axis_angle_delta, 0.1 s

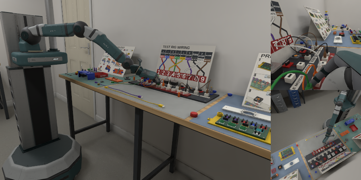R 681 556 47, 9 71 -70, 99 -3 11, 3, tips 16 34 124, 17 58 127, 7 45 63. Base. Camera 1334 -312 297, -68 68 -27, 70 71 3

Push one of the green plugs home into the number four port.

position: 0.0 0.0 0.0; rotation: -0.83 0.32 0.46 0.2; gripper: 0.0; thumb: -0.1 0.6 -0.2; index: 0.0 -0.6 -0.4; middle: 0.0 0.0 0.4
base: 0.0 0.0 0.0
